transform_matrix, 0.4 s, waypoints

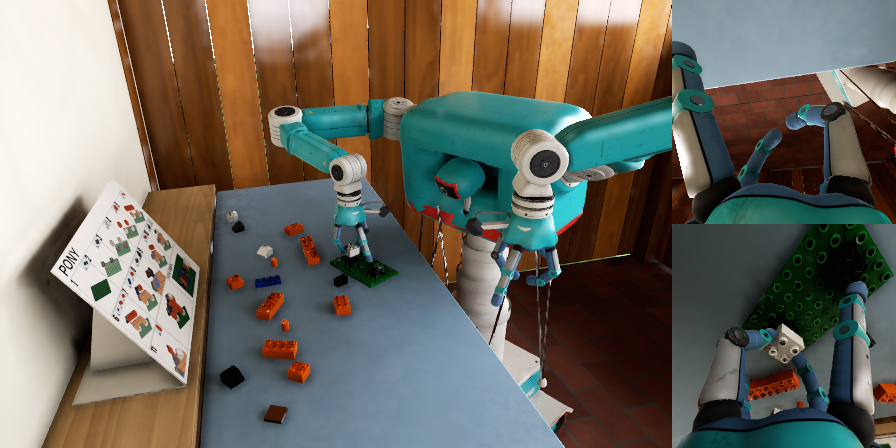R 339 -174 47, 1 -1 -100, 99 -10 1, 25, tips 0 -19 122, 81 0 120, 0 20 122, -76 0 122. L 400 339 202, 1 0 -100, 15 -99 0, 12, tips 0 13 111, 96 0 109, 0 -13 111, -95 0 110. Base. Camera 1056 695 651, -55 -71 -43, -77 63 -5
right matrix: 0.104 0.995 0.006 0.339 0.995 -0.104 -0.007 -0.174 -0.007 0.007 -1.000 0.047; gripper: 0.025; thumb: 0.000 -0.019 0.122; index: 0.081 0.000 0.120; middle: 0.000 0.020 0.122; ring: -0.076 0.000 0.122
left matrix: 0.989 0.149 0.006 0.400 0.149 -0.989 0.001 0.339 0.006 -0.001 -1.000 0.202; gripper: 0.012; thumb: 0.000 0.013 0.111; index: 0.096 0.000 0.109; middle: 0.000 -0.013 0.111; ring: -0.095 0.000 0.110
base: 0.000 0.000 0.000

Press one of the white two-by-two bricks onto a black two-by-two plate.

right matrix: 0.112 0.994 0.004 0.338 0.994 -0.112 -0.007 -0.173 -0.007 0.005 -1.000 0.040; gripper: 0.011; thumb: 0.000 0.003 0.109; index: 0.086 0.000 0.117; middle: 0.000 -0.011 0.101
left matrix: 0.989 0.149 0.006 0.400 0.149 -0.989 0.002 0.339 0.006 -0.001 -1.000 0.202; index: 0.097 0.000 0.109; ring: -0.097 0.000 0.108
base: 0.000 0.000 0.001
